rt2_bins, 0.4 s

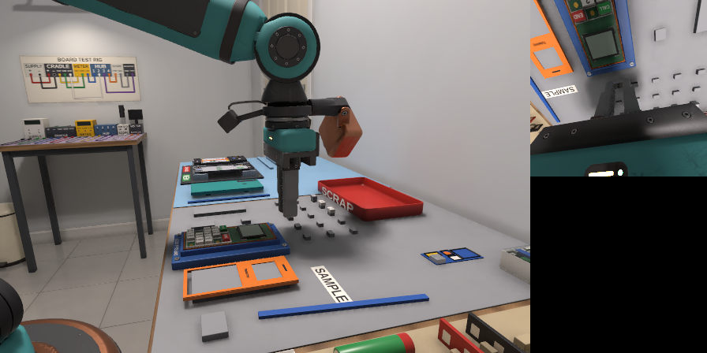R 636 -93 52, 0 0 -100, -11 99 0, 14. Camera 547 -539 211, 12 96 -24, 99 -13 -2

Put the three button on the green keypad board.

0 68 106 127 128 128 128 225
